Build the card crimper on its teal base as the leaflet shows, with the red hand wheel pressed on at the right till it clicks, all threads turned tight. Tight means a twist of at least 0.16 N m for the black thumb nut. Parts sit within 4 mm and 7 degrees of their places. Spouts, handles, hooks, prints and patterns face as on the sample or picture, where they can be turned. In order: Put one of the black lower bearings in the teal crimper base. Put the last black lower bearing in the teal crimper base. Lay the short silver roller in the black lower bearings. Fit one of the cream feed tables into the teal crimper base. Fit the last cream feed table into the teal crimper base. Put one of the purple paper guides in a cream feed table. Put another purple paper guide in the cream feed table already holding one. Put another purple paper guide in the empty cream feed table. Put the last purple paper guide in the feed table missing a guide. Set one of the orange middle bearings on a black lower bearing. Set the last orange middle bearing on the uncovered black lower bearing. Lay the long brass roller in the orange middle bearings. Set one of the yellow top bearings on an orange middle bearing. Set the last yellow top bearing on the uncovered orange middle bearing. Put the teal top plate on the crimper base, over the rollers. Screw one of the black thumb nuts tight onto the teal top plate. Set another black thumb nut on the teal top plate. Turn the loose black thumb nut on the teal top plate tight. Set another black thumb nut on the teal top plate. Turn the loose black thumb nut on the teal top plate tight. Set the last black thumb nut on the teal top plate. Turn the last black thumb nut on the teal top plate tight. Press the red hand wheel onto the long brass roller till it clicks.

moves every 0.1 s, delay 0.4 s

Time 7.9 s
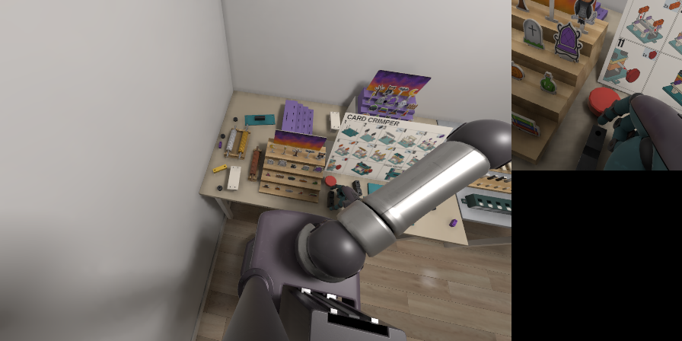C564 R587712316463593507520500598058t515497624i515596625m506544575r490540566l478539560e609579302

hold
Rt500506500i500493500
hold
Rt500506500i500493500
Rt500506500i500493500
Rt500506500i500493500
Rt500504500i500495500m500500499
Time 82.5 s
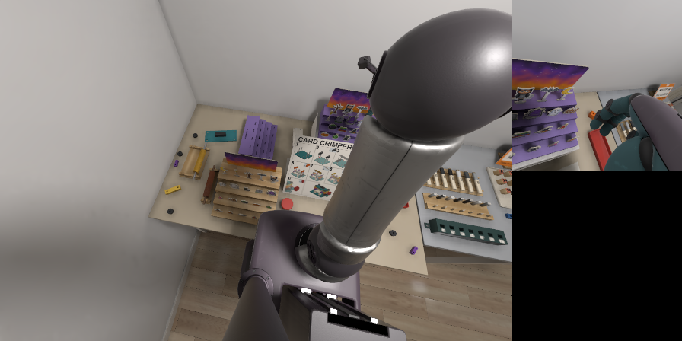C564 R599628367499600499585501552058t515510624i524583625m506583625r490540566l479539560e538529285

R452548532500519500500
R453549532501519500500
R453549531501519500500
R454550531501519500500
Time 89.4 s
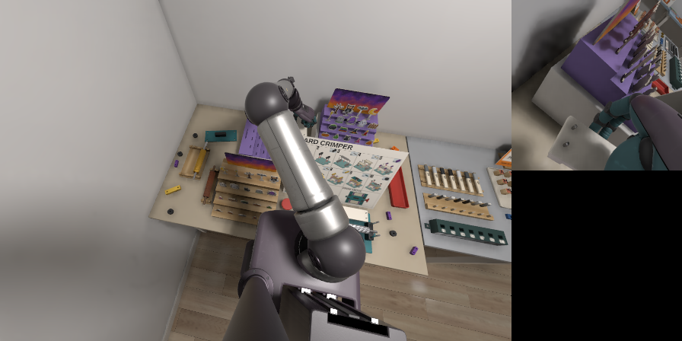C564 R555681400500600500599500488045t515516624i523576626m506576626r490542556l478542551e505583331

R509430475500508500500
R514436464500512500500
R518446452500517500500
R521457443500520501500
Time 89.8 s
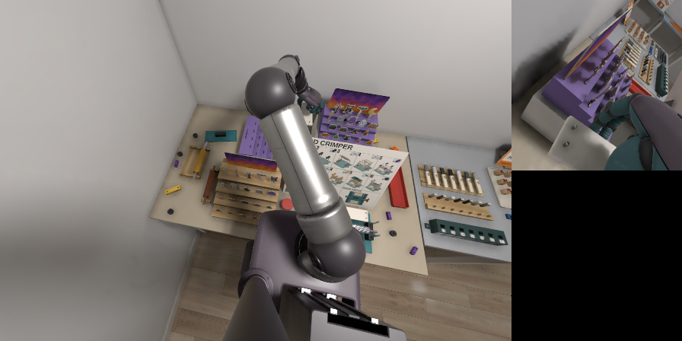C564 R556658399500600500599500487045t515516624i523576626m506576626r490542556l478542551e506569324

R523468436499523501500
R525477431499524500500
R526484429499525500500
R526489428500525500500
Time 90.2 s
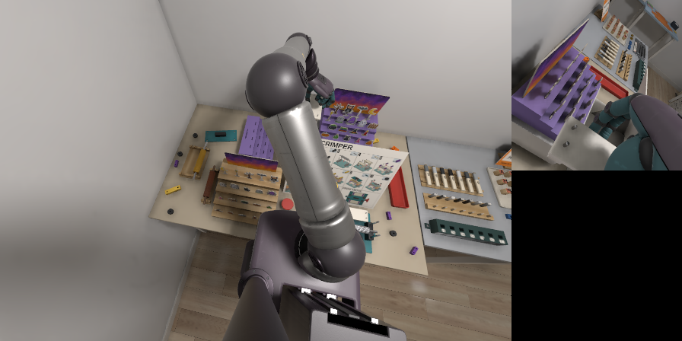C564 R559639389500600501597500474045t515516624i523576626m506576626r490542556l478542551e507556315

R526493427500526500500
R526497427500526500500
R527501427499526500500e513482479
R526505428499526500500
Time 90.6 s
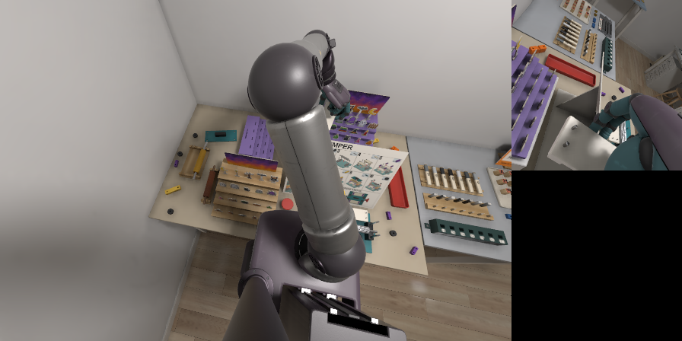C564 R567632369500600500587500451045t515516624i523576626m506576626r490542556l478542551e509547305

R526510428499526500500
R526514428499525500500
R525519429500525500500
R525522430500524500500
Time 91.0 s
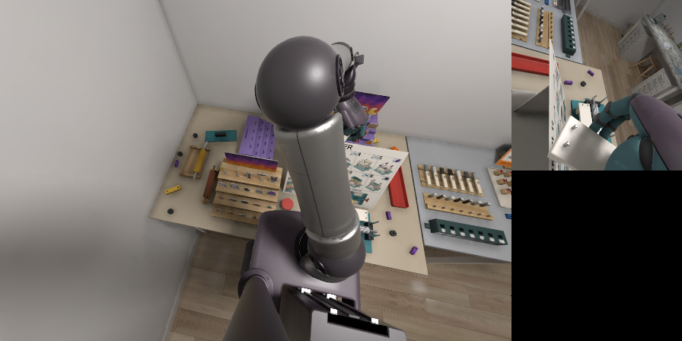C564 R574631347500600501570500429045t515516624i523576626m506576626r490542556l478542551e511540297

R524527432500524500500
R524530433500524500500
R523533435499523500500
R523535436499523500500
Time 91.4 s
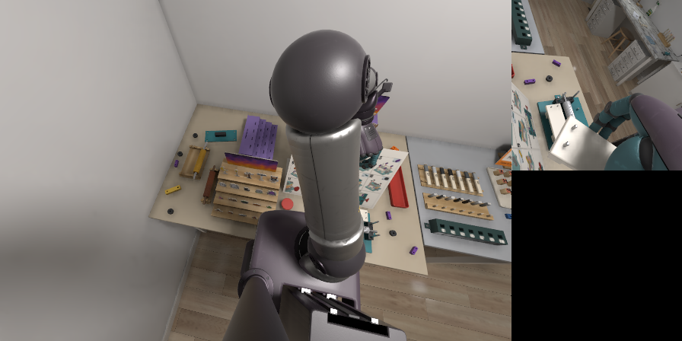C564 R582636325500600500549500413045t515516624i523576626m506576626r490542556l478542551e515536293

R523536436499522500500
R523537437500522500500
R522540438500521500500
R520544441500520500500
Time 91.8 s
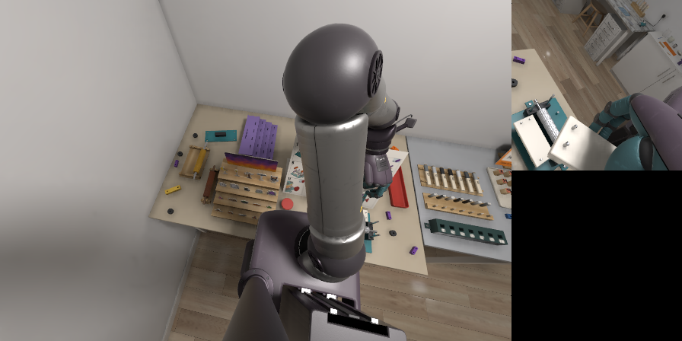C564 R589645305500600500526500403045t515516624i523576626m506576626r490542556l478542551e519537297

R518550447500519500500
R516556453500517500500
R513562462500513500500
R510566469500510500500
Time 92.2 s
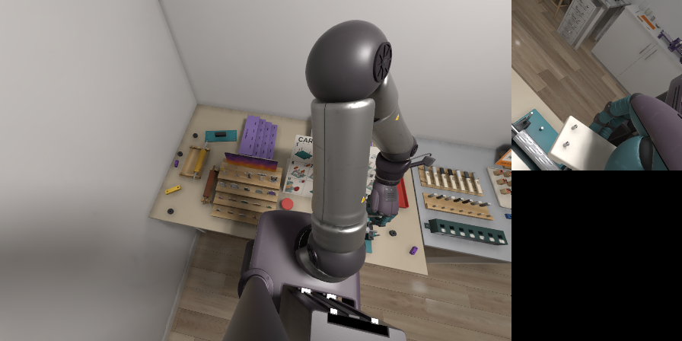C564 R596657287500600500503500400045t515516624i523576626m506576626r490542556l478542551e528542309

R506566479500507500500
R503563487e552549520
R501550493
R500536496
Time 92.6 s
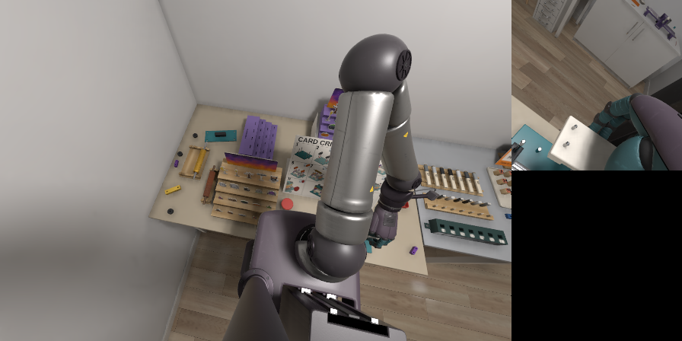C564 R601675273500600500486500401045t514516624i523576626m506576626r490542556l478542551e547554323

R500521498
hold
hold
hold
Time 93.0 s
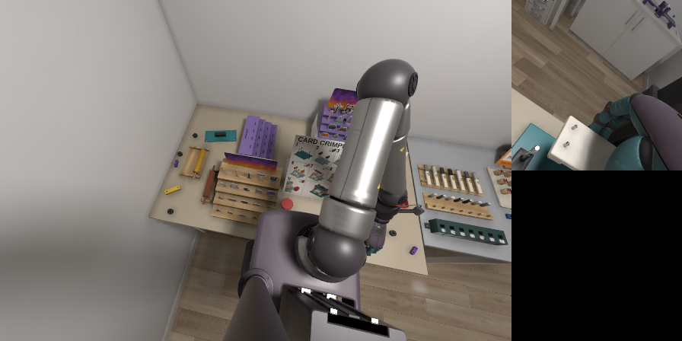C564 R602693269500600500481500402045t514516624i523576626m506576626r490542556l478542551e564569330

hold
hold
hold
R499499499
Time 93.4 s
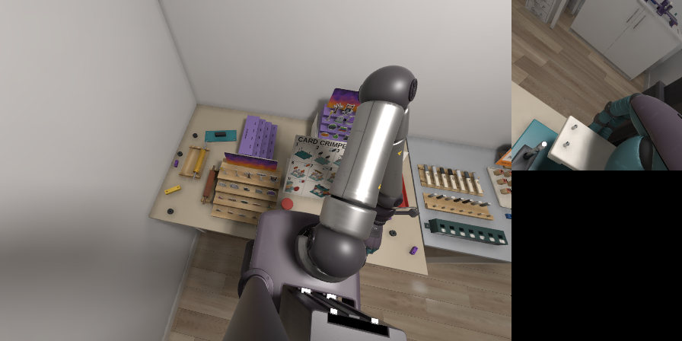C564 R602697269500600500481500402045t514516624i523576626m506576626r490542556l478542551e568573331

hold
R499500499
R499500499
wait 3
R499501499
R499503499500501501500
R499505499
R499506498500502502500
R499506498
R500507498
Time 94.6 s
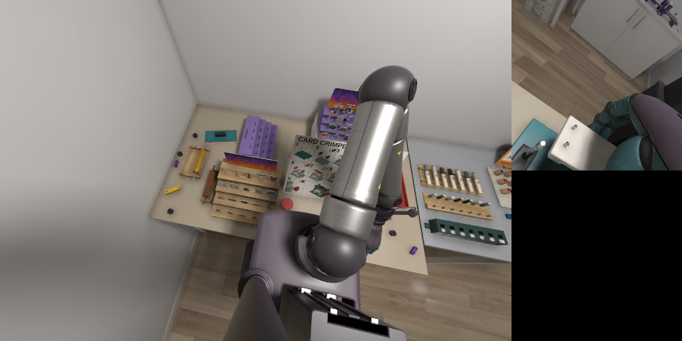C564 R602697269500600500481500402045t514516624i523576626m506576626r490542556l478542551e568573331

R500507499
R500507499
hold
hold
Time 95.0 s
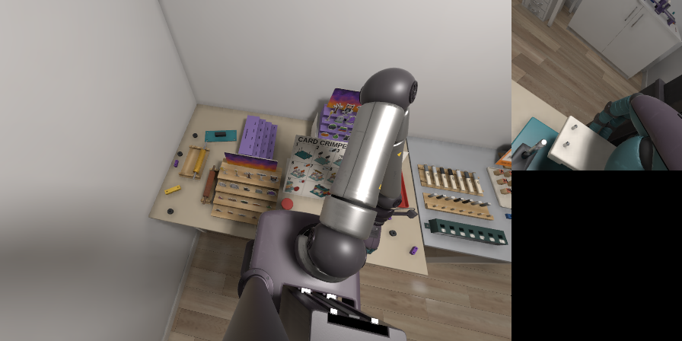C564 R601699268499600500479499402045t514516624i523576626m506576626r490542556l478542551e569575332

hold
hold
R500502499
R500504499
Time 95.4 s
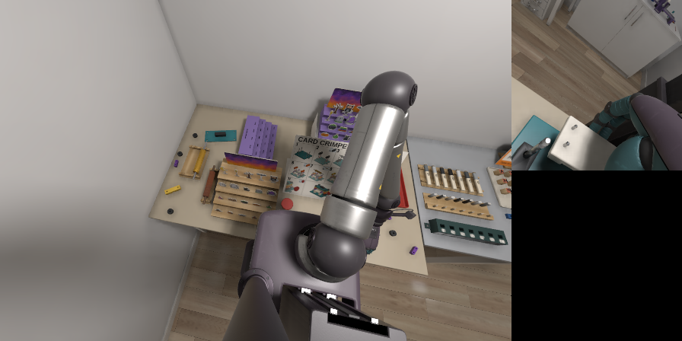C564 R601701268498600500479499402045t514516624i523576626m506576626r490542556l478542551e571577332

R500506499
R500506499
R500505499
hold
hold
